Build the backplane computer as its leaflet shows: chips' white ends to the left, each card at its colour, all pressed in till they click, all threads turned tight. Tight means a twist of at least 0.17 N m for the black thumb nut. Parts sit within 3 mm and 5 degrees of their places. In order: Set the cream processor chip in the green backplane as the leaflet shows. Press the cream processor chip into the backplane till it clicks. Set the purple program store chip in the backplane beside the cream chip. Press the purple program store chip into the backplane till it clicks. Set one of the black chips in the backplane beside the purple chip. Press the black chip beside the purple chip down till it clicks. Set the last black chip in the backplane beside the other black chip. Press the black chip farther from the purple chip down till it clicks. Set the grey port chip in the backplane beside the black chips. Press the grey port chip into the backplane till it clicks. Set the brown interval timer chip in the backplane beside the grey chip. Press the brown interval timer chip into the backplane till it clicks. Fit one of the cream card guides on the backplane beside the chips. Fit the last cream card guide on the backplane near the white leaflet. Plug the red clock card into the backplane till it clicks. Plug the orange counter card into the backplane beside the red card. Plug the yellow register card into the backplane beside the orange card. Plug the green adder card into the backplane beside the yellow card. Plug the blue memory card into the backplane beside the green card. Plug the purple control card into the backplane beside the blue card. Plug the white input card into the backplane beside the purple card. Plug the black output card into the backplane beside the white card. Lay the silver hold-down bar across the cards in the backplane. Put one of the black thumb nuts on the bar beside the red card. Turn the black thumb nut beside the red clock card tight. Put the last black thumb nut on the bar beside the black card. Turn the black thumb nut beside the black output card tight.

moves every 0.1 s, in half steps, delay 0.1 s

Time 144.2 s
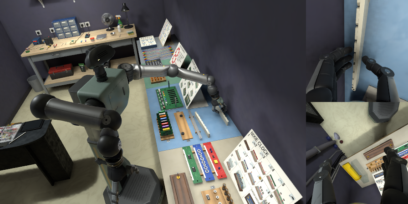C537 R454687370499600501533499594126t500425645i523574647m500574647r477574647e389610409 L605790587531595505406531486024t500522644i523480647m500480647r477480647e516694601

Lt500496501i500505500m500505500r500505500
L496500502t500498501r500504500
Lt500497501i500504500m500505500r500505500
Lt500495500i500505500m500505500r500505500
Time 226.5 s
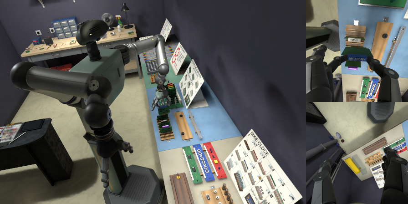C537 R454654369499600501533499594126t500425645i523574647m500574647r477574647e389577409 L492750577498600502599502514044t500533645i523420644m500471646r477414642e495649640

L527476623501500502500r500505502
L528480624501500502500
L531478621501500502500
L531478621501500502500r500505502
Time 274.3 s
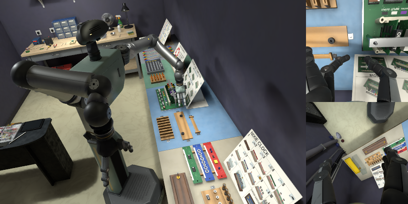C537 R454654370499600501533499594126t500425645i523574647m500574647r477574647e389576409 L528773613500600499489501599036t500528645i523397629m500474646r477398629e484651649

L485542407500422500500
L490550427498438501500
L496548455498460501500
L500536478500480500500
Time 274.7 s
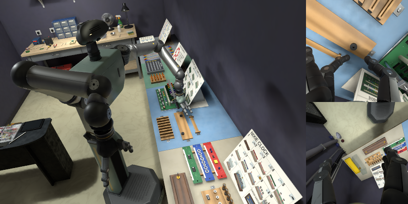C537 R454654370499600501533499594126t500425645i523574647m500574647r477574647e389576409 L525782593500600500437500577036t500528645i523397629m500474646r477398629e494659639

L498520492500492500500
L497506499
hold
hold
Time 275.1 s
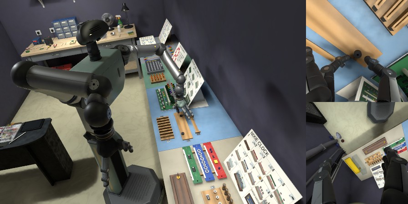C537 R454654370499600501533499594126t500425645i523574647m500574647r477574647e389576409 L525787590500600500430499571036t500528645i523397629m500474646r477398629e496663635

hold
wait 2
L499498503
hold
L499500503
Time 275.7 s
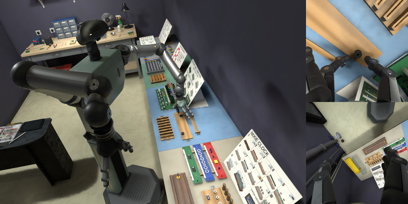C537 R454654370499600501533499594126t500425645i523574647m500574647r477574647e389576409 L525787590500600500430500571036t500528645i523397629m500474646r477398629e496663635

hold
hold
hold
L496502502499510498500m500501500
L496508502499520498500t500496499i500502502m500507498r500501501
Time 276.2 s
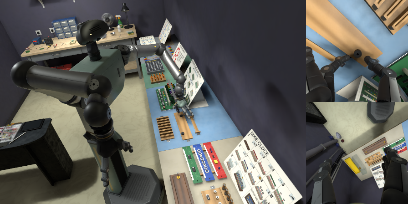C537 R454654370499600501533499594126t500425645i523574647m500574647r477574647e389576409 L526787590500600500430500571036t500528645i523397629m500474646r477398629e496663635

L496512502500524500500t500499500i500500501m500501500r500500499e510500488
L497514499500524500500t500498500m500504499
L497518499500516500500t500492498i500503503m500512497r500502502
L496522502500508500500t500498501i500500499m500500501r500498498
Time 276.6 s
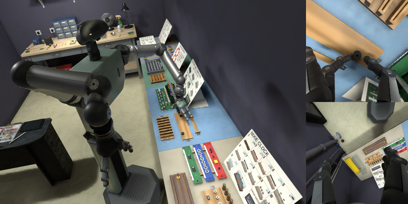C537 R454654370499600501533499594126t500425645i523574647m500574647r477574647e389576409 L525790590500600500442500582031t500526644i523397629m500478646r477400631e497663634

L499514503t500497501m500501502
L498506501t500502501m500496502
Lt500494498i500498498m500510497r500498498
L498500501t500487496i500501501m500521492r500501501
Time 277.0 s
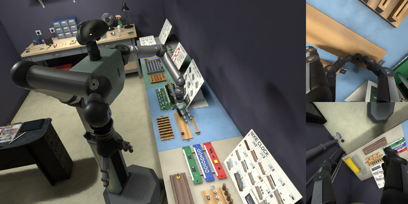C537 R454654370499600501533499594126t500425645i523574647m500574647r477574647e389576409 L525793590500600500445500584025t500523645i523401632m500480647r477401632e497665633

Lt500483494i500504503m500525489r500505504
Li500506504r500506505
Lt500484494i500506504r500507505
Li500507504
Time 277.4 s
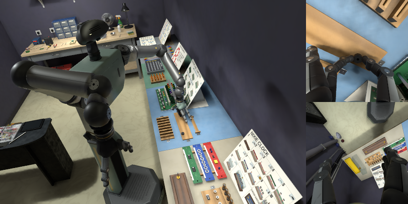C537 R454654370499600501533499594126t500425645i523574647m500574647r477574647e389576409 L525793590500600500445500584017t500520644i523405636m500485645r477405635e497665633

L498496501i500507504r500504503
L498478501i500507504r500505503
L497456504i500507504
L496430511500496500500i500507504r500502501
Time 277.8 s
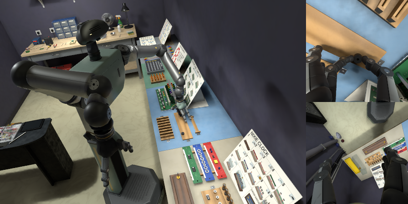C537 R454654370499600501533499594126t500425645i523574647m500574647r477574647e389576409 L525792590500600500445500584017t500520644i523413641m500485645r477410639e497664633

L495410521500488500500i500507503r500503501
L491402545500474500500r500503502
L486406571500460500500i500503501r500504502
L481428597500446500500r500504502
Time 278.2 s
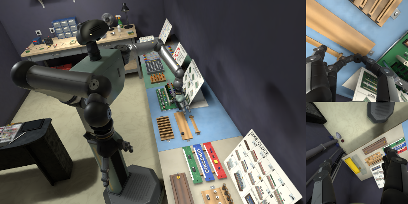C537 R454654370499600501533499594126t500425645i523574647m500574647r477574647e389576409 L524774595500600500437500578017t500520644i523421644m500485645r477415642e490655643

L480450613500434500500
L479472620498430501500
L479484624498428501500r500503501
L480488622500430500500
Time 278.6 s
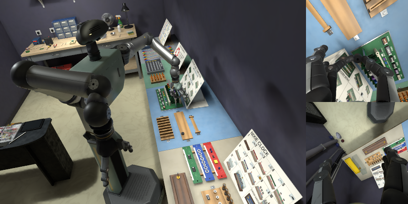C537 R454654370500600501533499594126t500425645i523574647m500574647r477574647e389576409 L520763618501600500409501541017t500520644i523422645m500485645r477419644e473647656

L479488624500428500500
L477488621500430500500e445486520
L476486623500430500500e453490517
L476486623500428500500e461492512
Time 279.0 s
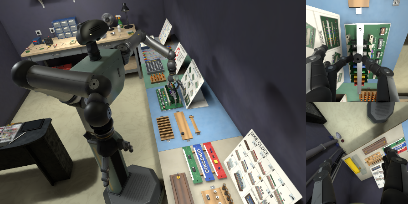C537 R454654370499600501533499594126t500425645i523574647m500574647r477574647e390577409 L516760645501600500401501489017t500520644i523422645m500485645r477422645e459642662

L477486625500426500500e470494511
L478488622500428500500
L477488621500430500500
L478488622500428500500
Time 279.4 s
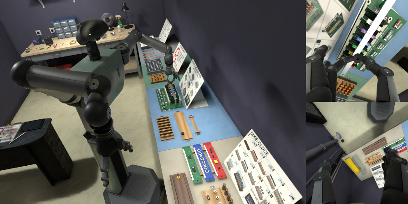C537 R454654370499600501533499594126t500425645i523574647m500574647r477574647e390576409 L511758671500600500421500439017t500520644i523422645m500485645r477422645e452641664

L478490618500430500500
L479508602500440500500
L484530580502454499500
L493540544502474499500
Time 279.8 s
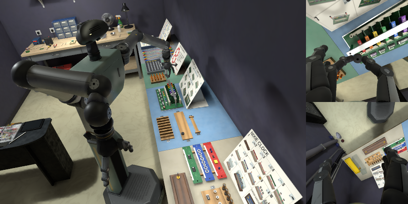C537 R454654370499600501533499594126t500425645i523574647m500574647r477574647e390576409 L507757697500600499460499408017t500520644i523422645m500485645r477422645e455642663

L498540514
L497524499
L496506497502500499500
hold
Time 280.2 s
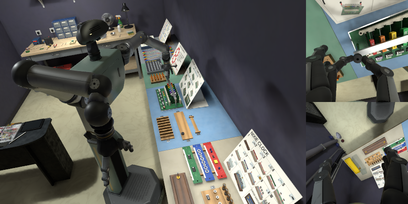C537 R454654370499600501533499594126t500425645i523574647m500574647r477574647e390576409 L506765703500600500471500404017t500520644i523422645m500485645r477422645e462645661

hold
hold
hold
hold
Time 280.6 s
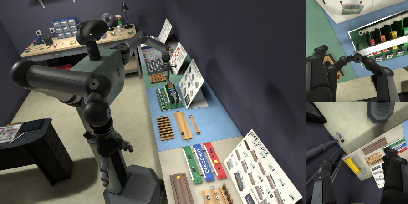C537 R454654370499600501533499594126t500425645i523574647m500574647r477574647e390576409 L506765703500600500472500404017t500520644i523422645m500485645r477422645e461645661

hold
hold
L496496496
hold
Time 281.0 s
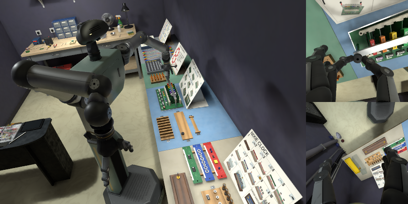C537 R454654370499600501533499594126t500425645i523574647m500574647r477574647e390576409 L506765703500600500471500404017t500520644i523422645m500485645r477422645e461645661

hold
hold
L497504499501500502500
L497510499
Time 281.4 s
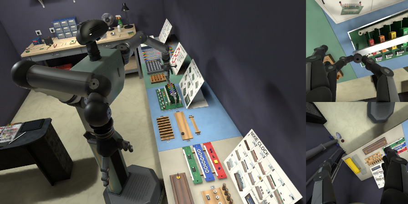C537 R454654370499600501533499594126t500425645i523574647m500574647r477574647e390576409 L506765702500600500471500404017t500520644i523422645m500485645r477422645e461645661

L497512499
L497508499500506500500
L496504497500544500500
L496500497500584500500
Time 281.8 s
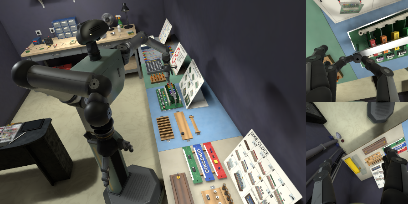C537 R454654370499600501533499594126t500425645i523574647m500574647r477574647e390576409 L506768702499600501470500405017t500520644i523422645m500485645r477422645e463646660

L498500496500604500500
L498500496500610500500
L498500496500610500500
L498500496500610500500
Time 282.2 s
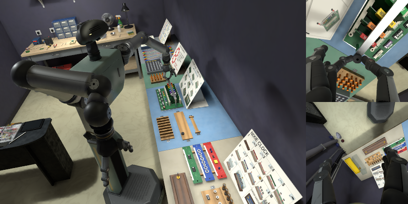C537 R454654370499600501533499594126t500425645i523574647m500574647r477574647e390576409 L506768702500600501416500446017t500520644i523422645m500485645r477422645e464646660

L496500497499608498500
L496500497499608498500
L496500496500608500500
L496500496500610500500
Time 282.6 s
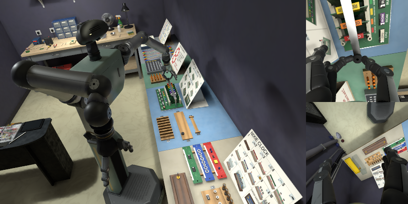C537 R454654370499600501533499594126t500425645i523574647m500574647r477574647e390576409 L506768702500600500403501523017t500520644i523422645m500485645r477422645e463645660

L496500497500608500500
L496500496500608500500
L496500496500610500500
L496500496500610500500
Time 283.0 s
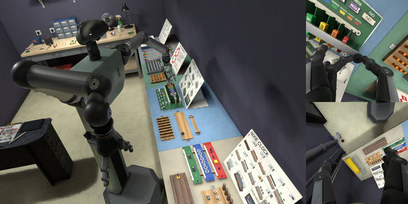C537 R454654370499600501533499594126t500425645i523574647m500574647r477574647e390576409 L506768702500600499449501586017t500520644i523422645m500485645r477422645e464645660

L496500497500608500500
L496500497500608500500
L496500497499610498500
L496500497499612498500
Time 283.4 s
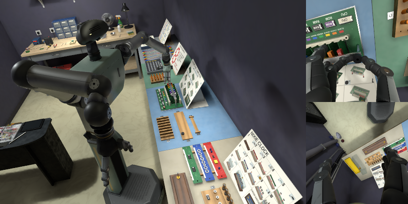C537 R454654370499600501533499594126t500425645i523574647m500574647r477574647e390576409 L506768702499600499526501597017t500520644i523422645m500485645r477422645e464645660

L495500498500610500500
L496500497500608500500
L496500497500608500500
L496500497500608500500
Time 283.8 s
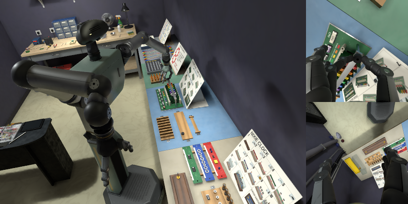C537 R454654370499600501533499594126t500425645i523574647m500574647r477574647e390576409 L506768702499600499588502547017t500520644i523422645m500485645r477422645e464645660

L496500497500610500500
L496500497500610500500
L496500497500608500500
L497500499500608500500
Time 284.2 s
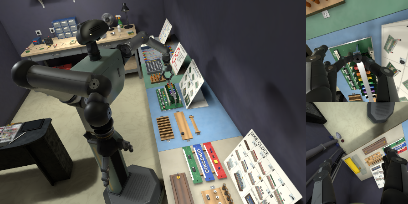C537 R454654370499600501533499594126t500425645i523574647m500574647r477574647e390576409 L506768702498600500595502469017t500520644i523422645m500485645r477422645e465645660

L497500499499610498500
L497500499499602498500t500488496m500517494r500501500
L496498497500562500500t500496499m500506498r500501500
Lt500501500m500500501r500499500
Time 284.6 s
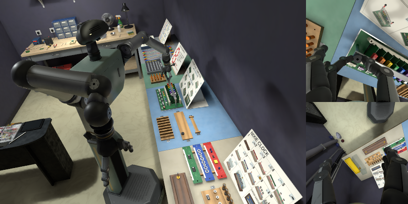C537 R454654370499600501533499594126t500425645i523574647m500574647r477574647e390576409 L506768702499600500553501415017t500520644i523422645m500485645r477422645e465645660

L496498497500504500500m500500499r500499500
Lt500501500m500500499
Lt500501500m500500499
Lt500503500i500498499m500498500r500499499
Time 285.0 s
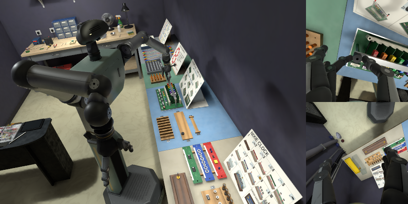C537 R454654370499600501533499594126t500425645i523574647m500574647r477574647e390576409 L506768702499600501536501407021t500521644i523422645m500482646r477421645e464645660

L497496499500492500500
L497494499499454498500
L498492501498416496500i500492496m500498500r500492496
L497492499499400498500i500489494m500497500r500489494
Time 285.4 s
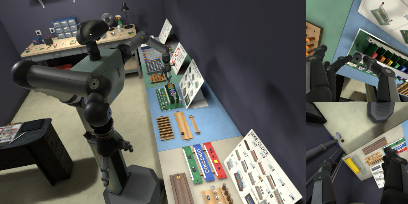C537 R454654370499600501533499594126t500425645i523574647m500574647r477574647e390576409 L506767702499600500556500417026t500524644i523421644m500481646r477420644e464645660

L497496499500394500500i500487492m500497501r500487492
L499498498500394500500i500488492r500488492
L497498499500392500500t500500501i500490494r500490493
L496498497500396500500i500493495m500499500r500493495
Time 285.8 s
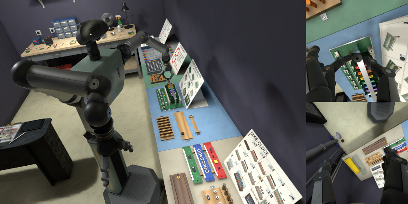C537 R454654370499600501533499594126t500425645i523574647m500574647r477574647e390576409 L506767702500600500598500482029t500524644i523406636m500478647r477406636e464644660

L496498497500396500500i500494495r500494496
L499498498500394500500i500497497r500495496
L499496498500394500500i500498498
L499498498498392501500
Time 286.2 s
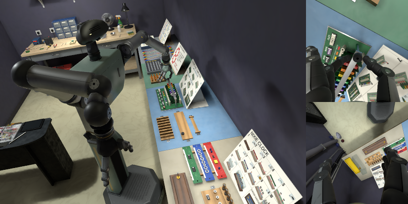C537 R454654370499600501533499594126t500425645i523574647m500574647r477574647e390576409 L506767702500600500582500557030t500524645i523402634m500477646r477398630e464644660

L497498499498396501500r500497497
L496498497500396500500i500498498r500497498
L497498499500394500500i500497497
L497498499500392500500
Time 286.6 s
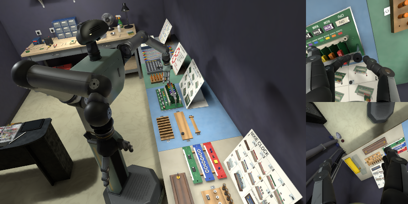C537 R454654370499600501533499594126t500425645i523574647m500574647r477574647e390576409 L506767702500600500517500599030t500524645i523404635m500477646r477399631e464644660

L499498498500394500500
L499498498500392500500i500495496
L497498499500394500500
L497498499500392500500
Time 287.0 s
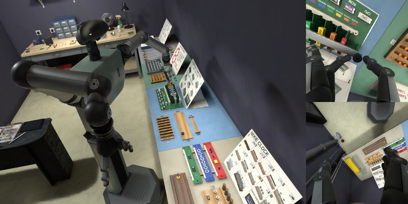C537 R454654370499600501533499594126t500425645i523574647m500574647r477574647e390576409 L506767702500600500442500581030t500524645i523404635m500477646r477398629e464644660

L497496499499394498500i500496496
L497496499499394498500i500496497
L498498501498392501500
L498498501498394501500i500496496
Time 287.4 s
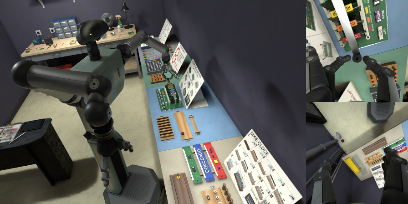C537 R454654370499600501533499594126t500425645i523574647m500574647r477574647e390576409 L506767702500600500401500515030t500524645i523400631m500477646r477398629e463644660

L497498499500396500500t500497500i500498498m500501500
L496498500500394500500t500494500m500505500
L496498500500400500500m500508500
L497498499500438500500t500494500m500505500
